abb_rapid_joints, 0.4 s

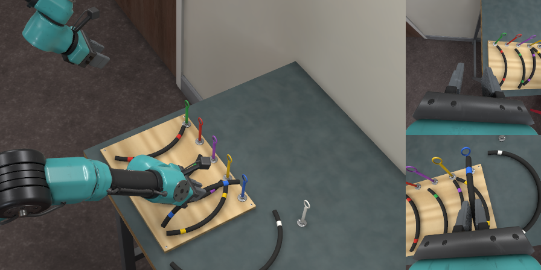R joints 0 43 90 128 -10 30, 754 -165 932, 65 13 -74, 19 -98 0, 11. L joints -4 18 114 93 -23 81, 590 252 1044, 70 10 -70, 14 -99 0, 38. Camera 480 -1092 2328, 19 61 -77, 97 -26 3
T_ROB_R: MoveAbsJ [0.2,42.9,89.7,127.7,-9.6,30.2], vmax, fine, tool0;
T_ROB_R: g_MoveTo 10.9;
T_ROB_L: MoveAbsJ [-4.2,17.6,113.9,92.9,-22.8,80.7], vmax, fine, tool0;
T_ROB_L: g_MoveTo 37.6;

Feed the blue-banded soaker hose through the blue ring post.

T_ROB_R: MoveAbsJ [0.2,43.0,89.6,127.8,-9.7,30.2], vmax, fine, tool0;
T_ROB_R: g_MoveTo 0.1;
